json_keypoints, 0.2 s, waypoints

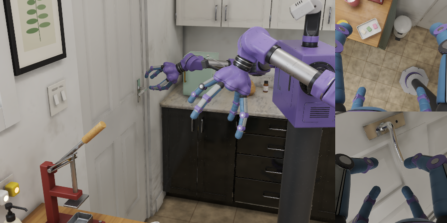R 699 -607 1098, 85 -23 -48, 5 93 -36, 80, tips 0 -50 179, 49 0 179, 0 49 179, -50 0 179. L 468 406 1262, 43 0 -90, 63 -72 30, 195, tips 0 110 179, 110 0 179, 0 -110 179, -110 0 179. Camera 640 1608 1716, -1 -94 -34, -100 2 -1
{"right": {"points": [597.1, -579.7, 1155.7, 696.2, -653.6, 1115.8, 700.8, -560.8, 1079.7], "thumb": [0.0, -49.8, 179.0], "index": [49.5, 0.0, 178.6], "middle": [0.0, 49.4, 178.6], "ring": [-49.5, 0.0, 178.6]}, "left": {"points": [415.6, 406.0, 1369.6, 535.2, 328.5, 1294.2, 400.3, 483.1, 1228.8], "thumb": [0.0, 109.8, 178.8], "index": [109.9, 0.0, 178.8], "middle": [0.0, -109.9, 178.8], "ring": [-109.9, 0.0, 178.8]}}

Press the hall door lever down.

{"right": {"points": [603.9, -591.0, 1171.6, 697.3, -666.2, 1121.6, 695.6, -575.3, 1080.9], "thumb": [0.0, -50.0, 179.1], "index": [50.0, 0.0, 179.4], "middle": [0.0, 50.1, 179.4], "ring": [-50.1, 0.0, 179.4]}, "left": {"points": [415.6, 405.9, 1369.7, 535.3, 328.3, 1294.5, 400.4, 483.0, 1228.9]}}
